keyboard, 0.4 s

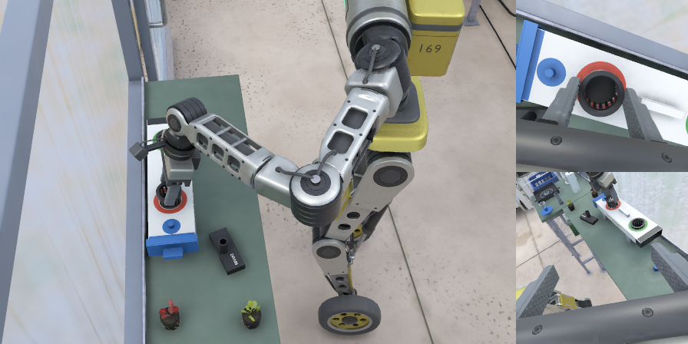R -15 775 1188, -23 48 -84, -96 6 29, 110. L -185 992 759, -27 96 -7, -22 0 97, 51. Base. Camera 1971, 0 78 63, 100 0 0

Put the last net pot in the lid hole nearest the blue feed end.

L> f22 x2
